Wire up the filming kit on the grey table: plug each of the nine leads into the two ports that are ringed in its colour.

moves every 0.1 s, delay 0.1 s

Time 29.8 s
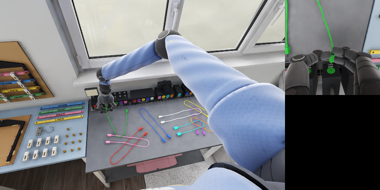C548 R434725406487599492403486482004t500485658i515508660m485514660e542577389 E484549

R499506514
R499506514501499500500
R499505510
R500504506
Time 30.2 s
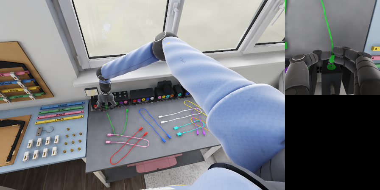C548 R433726411488599492403486481004t500485658i515508660m485514660e540579388 E484549

R501503505
R502503505
R501503504
R502502504
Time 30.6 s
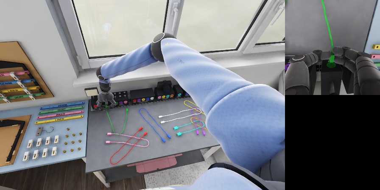C548 R432727414488599492403486481004t500485658i515508660m485514660e538580388 E484549

R502501505
R502500505t500515491i500486492m500486493
R502501504t500517490i500485491m500485492
Rt500519488i500484490m500483490
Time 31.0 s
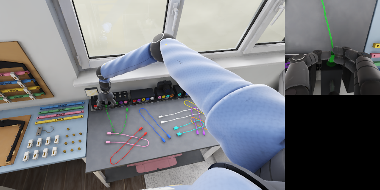C548 R432727415488599492403486481004t500485658i515508660m485514661e537580388 E484549

hold
hold
R502501505
R501501507
R501501509
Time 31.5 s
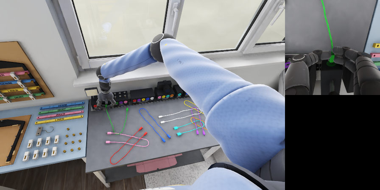C548 R432727415488599492403486481003t500485658i515508660m485514661e537580388 E484549

R501500511
R500501513
R500501513499500500500
R500499512494500499500
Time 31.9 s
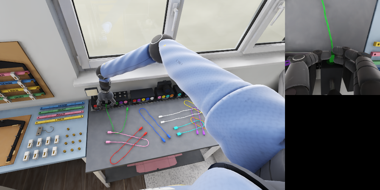C548 R431727417488599492403486480003t500485658i515508660m485513660e536581388 E484549

R500499512492500498500
R500501511501501500500e452502487
R500503510510501501500
R502502507
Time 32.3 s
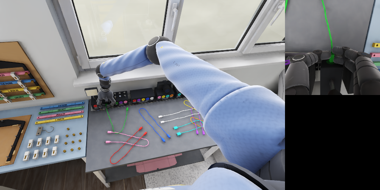C548 R431727418488598486403485480003t500485658i515507660m485513660e534582388 E484549

R502500505500501499500
R501500504496501499500
hold
hold
